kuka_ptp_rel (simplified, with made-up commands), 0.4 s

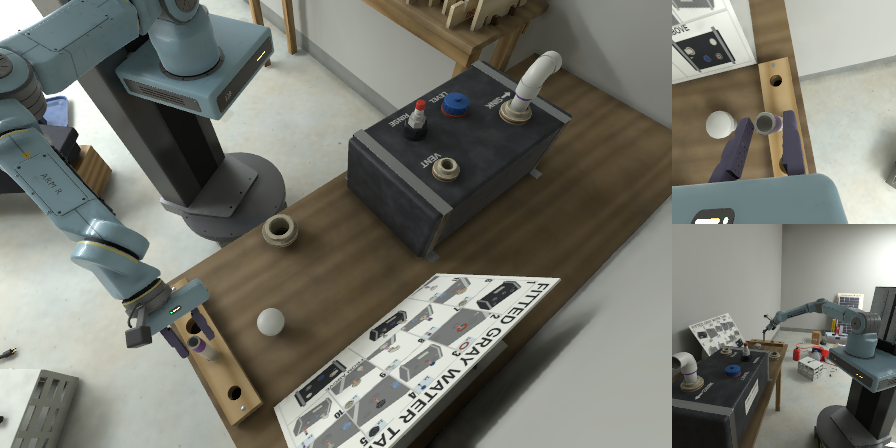R joints 95 83 68 78 94 -30 28, 451 -623 120, 62 -37 -69, -50 -86 0, 35. Torso joints 526. Camera 732 -648 729, -20 47 -86, 93 37 -1

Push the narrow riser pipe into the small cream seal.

PTP_REL {A1 -0.79, A2 0.77, A3 -0.39, A4 -0.28, A5 -2.11, A6 0.39, A7 1.72}
SET_torso({t1 -0.8})
